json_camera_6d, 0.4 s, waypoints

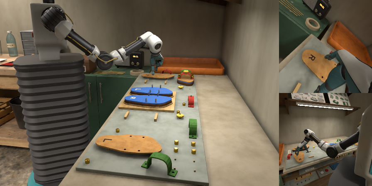R 96 -142 1514, 2 94 33, 18 -33 93, 96, tips 15 -12 123, 24 101 126, 6 106 125, -10 40 66, -22 39 59. Base. Camera 429, -1 -94 -33
{"arm": {"position": [0.096, -0.142, 1.514], "rotation": [-0.984, -0.045, 0.174, 0.179, -0.332, 0.926], "gripper": 0.096, "thumb": [0.015, -0.012, 0.123], "index": [0.024, 0.101, 0.126], "middle": [0.006, 0.106, 0.125], "ring": [-0.010, 0.040, 0.066], "little": [-0.022, 0.039, 0.059]}, "base": [0.000, 0.000, 0.000]}

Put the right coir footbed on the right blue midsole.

{"arm": {"position": [0.102, -0.151, 1.547], "rotation": [-0.983, -0.051, 0.179, 0.186, -0.331, 0.925], "gripper": 0.096, "thumb": [0.015, -0.012, 0.123], "index": [0.024, 0.105, 0.124], "middle": [0.006, 0.106, 0.125], "ring": [-0.010, 0.040, 0.066], "little": [-0.021, 0.039, 0.058]}, "base": [0.000, 0.000, 0.000]}
